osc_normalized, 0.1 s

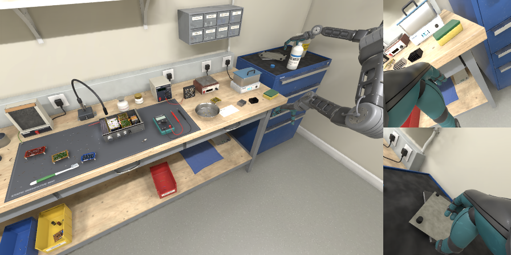R 695 -348 803, 21 8 -98, 90 38 22, 54, tips 15 12 124, 21 81 125, 4 81 125, -12 82 122. L 256 266 624, -1 -1 -100, -100 1 1, 96, tips 15 12 123, 21 -106 124, 4 -106 125, -13 -107 122. Base. Camera -149 1245 1346, 62 -42 -66, -57 -82 -1

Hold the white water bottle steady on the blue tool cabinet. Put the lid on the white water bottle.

[0.004, 0.045, 0.001, 0.000, 0.000, 0.000, -0.12, 0.000, 0.000, 0.000, 0.000, 0.000, 0.000, 0.000, 0.000, 0.000, 0.000, 0.000, 0.000, 0.000, 0.000, 0.000, 0.000, 0.000, 0.000, -1.00, 0.000, 0.000, 0.000, 0.000, 0.000, 0.000, 0.000, 0.000, 0.000, 0.000, 0.000, 0.000, -0.005, -0.043, -0.001]
